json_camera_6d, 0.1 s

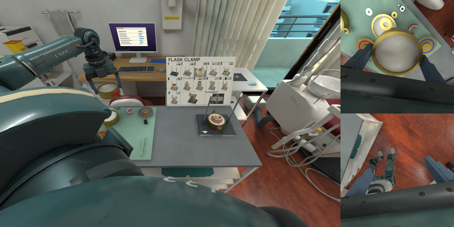R 455 68 26, 0 71 71, 74 47 -48, 110. L -297 -121 584, -1 70 71, 88 -33 34, 97. Base. Head 42 45. Camera 543, 0 -71 -71
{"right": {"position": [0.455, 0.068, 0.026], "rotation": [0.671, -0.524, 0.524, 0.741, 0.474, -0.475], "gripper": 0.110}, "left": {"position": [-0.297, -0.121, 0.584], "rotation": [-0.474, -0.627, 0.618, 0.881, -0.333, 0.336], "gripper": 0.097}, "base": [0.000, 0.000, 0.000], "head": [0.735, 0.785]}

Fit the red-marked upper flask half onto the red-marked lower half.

{"right": {"position": [0.455, 0.069, 0.026], "rotation": [0.671, -0.525, 0.524, 0.741, 0.474, -0.474], "gripper": 0.110}, "left": {"position": [-0.231, -0.128, 0.568], "rotation": [-0.348, -0.664, 0.662, 0.937, -0.249, 0.243], "gripper": 0.088}, "base": [0.000, 0.000, 0.000], "head": [0.734, 0.785]}
